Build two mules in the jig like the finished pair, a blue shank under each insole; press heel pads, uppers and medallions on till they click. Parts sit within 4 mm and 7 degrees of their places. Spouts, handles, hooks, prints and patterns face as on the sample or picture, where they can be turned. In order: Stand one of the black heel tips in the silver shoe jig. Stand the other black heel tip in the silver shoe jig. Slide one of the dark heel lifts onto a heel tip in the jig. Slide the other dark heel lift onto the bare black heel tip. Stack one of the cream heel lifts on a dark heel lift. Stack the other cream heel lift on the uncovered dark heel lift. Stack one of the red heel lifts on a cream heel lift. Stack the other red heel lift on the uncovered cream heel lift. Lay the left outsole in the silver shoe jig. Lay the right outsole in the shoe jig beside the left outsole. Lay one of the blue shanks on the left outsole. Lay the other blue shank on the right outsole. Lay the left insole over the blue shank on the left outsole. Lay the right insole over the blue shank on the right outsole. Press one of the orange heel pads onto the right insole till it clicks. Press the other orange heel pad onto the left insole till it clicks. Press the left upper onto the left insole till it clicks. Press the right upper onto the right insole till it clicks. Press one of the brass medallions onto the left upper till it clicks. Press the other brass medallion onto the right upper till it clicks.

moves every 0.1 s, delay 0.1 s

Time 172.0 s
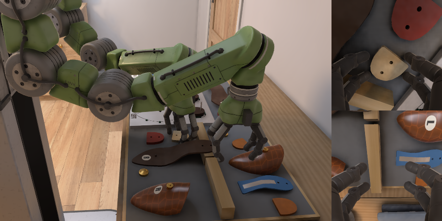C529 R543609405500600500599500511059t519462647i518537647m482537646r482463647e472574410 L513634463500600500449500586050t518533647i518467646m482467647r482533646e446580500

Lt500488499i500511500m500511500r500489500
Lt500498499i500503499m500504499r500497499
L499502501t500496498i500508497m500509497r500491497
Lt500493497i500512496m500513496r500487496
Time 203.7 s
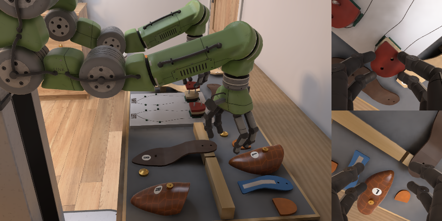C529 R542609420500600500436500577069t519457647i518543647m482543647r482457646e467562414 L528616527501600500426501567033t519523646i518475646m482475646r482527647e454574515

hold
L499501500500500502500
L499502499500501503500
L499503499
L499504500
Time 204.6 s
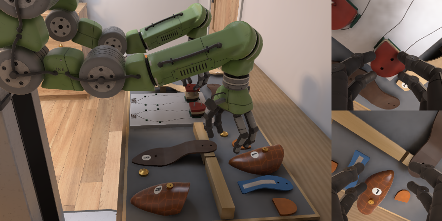C529 R542609420500600500436500577069t519457647i518543647m482543647r482457646e467562414 L527618527498600500426499567033t519523646i518475646m482475646r482527647e455575515

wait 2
L499505500
L499510500
L499511500
L499508500r500487496
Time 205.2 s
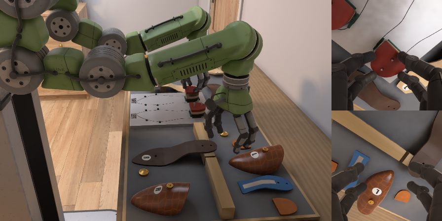C529 R542609420500600500436500577069t519457647i518543647m482543647r482457646e467562414 L528620527498600500426499567033t519523646i518475646m482475646r482527647e454576515

L499506500t499497499i500508498m500507498r500491498
L499503500t499503500i500500499m500499500r500498499
Lt499507500i500495500m500494500r500503499
Lt499508500i500494500m500493500r500504499
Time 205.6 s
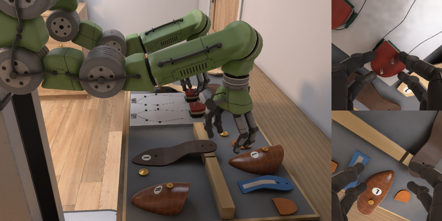C529 R542609420500600500436500577069t519457647i518543647m482543647r482457646e467562414 L528623527499600500426499567033t519524646i518475646m482475646r482527647e454577515

Li500493500r500505500
Lt500502500i500497500
Lt500503500i500496500m500497500r500504500
L499494499t500508500i500492500m500492500r500508500
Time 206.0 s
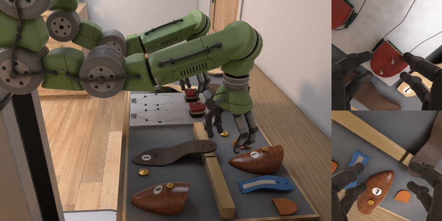C529 R542609420500600500436500577069t519457647i518543647m482543647r482457646e467562414 L528623527498600500426499567047t518532646i518468646m482469646r482531646e454577515

L500488500t500511500i500488500m500488500r500512500
L502482503499497500500
L507481509499492501500
L518486521497483502500i500498500
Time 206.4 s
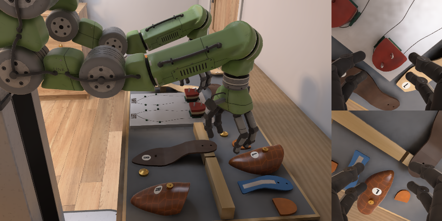C529 R542609420500600500436500577069t519457647i518543647m482543647r482457646e467562414 L528618528499600499424499565068t518542646i518458646m482458646r482542646e455575515

L530495534496474502500
L538504544494466502500
Re501499500 L542510548494462501500e544485532
L540518546494463500500
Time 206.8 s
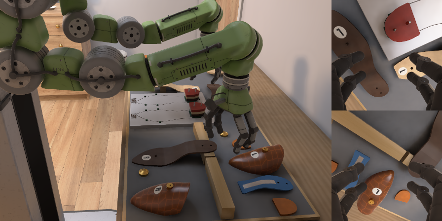C529 R542609420500600500436500577069t519457647i518543647m482543647r482457646e467562414 L541618542496600491405499531070t518543646i518457646m482457646r482543646e468567523

R498499500500499500500 L533524539495469499500
L522521527497479498500
L511514514499488498500
L503506504
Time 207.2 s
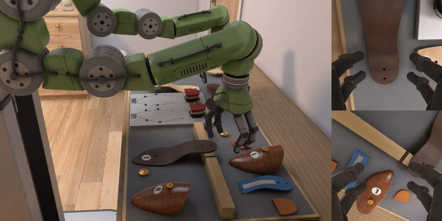C529 R542609421500600500435500576069t519457647i518543647m482543647r482457646e466561414 L554626557500599483400499493070t518543646i518457646m482457646r482543646e482563535

L500501501
hold
hold
L499500499
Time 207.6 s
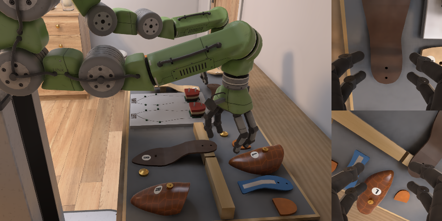C529 R542609420500600500435500576069t519457647i518543647m482543647r482457646e466561414 L554627557502599484400500491070t518543646i518457646m482457646r482543646e483563536

hold
L499499498
L499499498500499500500
hold
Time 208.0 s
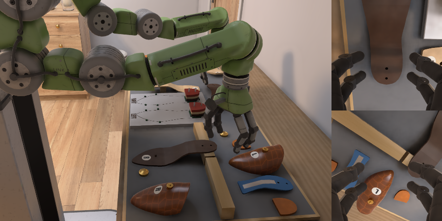C529 R542609420500600500435500576069t519457647i518543647m482543647r482457646e467561414 L554627557502599484400500491070t518543646i518457646m482457646r482543646e482563535

L499499499500500500500
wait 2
L499506499
L499513499
L499514500
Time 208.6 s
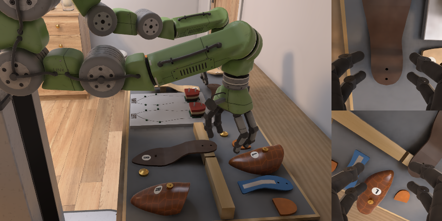C529 R542609420500600500435500576069t519457647i518543647m482543647r482457646e467561414 L554628557502599484400500490070t518543646i518457646m482457646r482543646e483563535

L499510500
L499506500
L499503499
hold
